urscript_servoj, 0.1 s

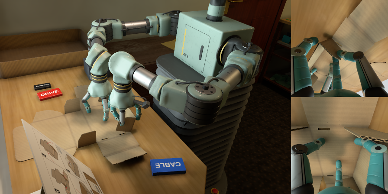R joints 86 18 -90 91 -128 107 69, 507 -40 857, 0 1 -100, -87 50 0, 85, tips 0 -50 146, 44 26 145, -46 23 146. L joints 90 30 -88 103 -126 112 104, 480 112 898, 0 0 -100, 40 92 0, 38, tips 0 1 142, 59 -33 147, 0 -13 143. Torso joints 303. Base. Camera 773 750 1482, -43 -71 -55, -88 48 6
servoj([1.4986, 0.3098, -1.5714, 1.5858, -2.2353, 1.8727, 1.1998]) # right
rq_move(102) # right
set_thumb([0.000, -0.050, 0.146]) # right
set_index([0.044, 0.026, 0.145]) # right
set_middle([-0.046, 0.023, 0.146]) # right
servoj([1.5647, 0.5162, -1.5362, 1.8039, -2.2044, 1.9532, 1.8089]) # left
rq_move(187) # left
set_thumb([0.000, 0.001, 0.142]) # left
set_index([0.059, -0.033, 0.147]) # left
set_middle([0.000, -0.013, 0.143]) # left
set_torso([0.303])
set_base([0.000, 0.000, 0.0000])

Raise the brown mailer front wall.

servoj([1.4788, 0.3090, -1.5848, 1.5837, -2.2505, 1.8575, 1.2028]) # right
rq_move(103) # right
set_thumb([0.000, -0.051, 0.146]) # right
set_index([0.044, 0.025, 0.146]) # right
set_middle([-0.044, 0.025, 0.147]) # right
servoj([1.5592, 0.5148, -1.5409, 1.7980, -2.2107, 1.9476, 1.8070]) # left
rq_move(183) # left
set_thumb([0.000, -0.009, 0.135]) # left
set_middle([0.006, 0.004, 0.136]) # left
set_base([0.000, 0.000, -0.0003])
